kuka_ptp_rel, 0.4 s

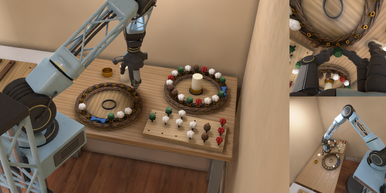R joints 20 56 38 102 -50 41 -7, 719 85 108, -1 0 -100, 60 80 -1, 23, tips 0 -24 175, 30 99 175, 0 22 177, -30 100 174. Torso joints 623. Base. Camera -499 -821 1271, 63 44 -64, 57 -82 1

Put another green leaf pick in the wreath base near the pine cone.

PTP_REL {A1 -0.08, A2 0.18, A3 -0.12, A4 -0.14, A5 -0.04, A6 -0.08, A7 -0.03}
GRIP(8.3)
SET_index({index_x 0.0, index_y -3.5, index_z 0.6})
SET_ring({ring_x 0.0, ring_y -4.6, ring_z 1.5})
